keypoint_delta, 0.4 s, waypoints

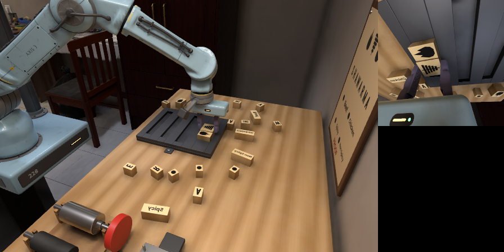R 38 409 645, 4 100 -2, -92 4 39, 39. Base. Camera 449, -1 54 84, 100 1 0

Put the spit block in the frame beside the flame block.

R505502497485503507500499501 B500500500
